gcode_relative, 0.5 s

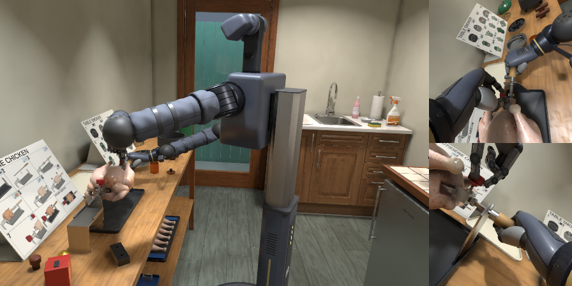R 607 132 77, 42 47 -78, 63 46 62, 0, tips 43 77 90, 19 38 69, 5 36 67, -10 34 62, -21 32 59. L 538 208 177, 0 0 -100, -83 55 0, 3, tips 18 -34 124, 16 -60 126, 6 -44 74, -10 -41 66, -22 -39 59. Base. Camera -395 1114 613, 45 -85 -27, -88 -48 4

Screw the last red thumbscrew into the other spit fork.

T2 G91 G1 X-0.4 Y-0.5 Z0.2 A0.5 B0.3 C-43.7 S2.3
T2 M100 (thumb) -3.5 0.2 0.5
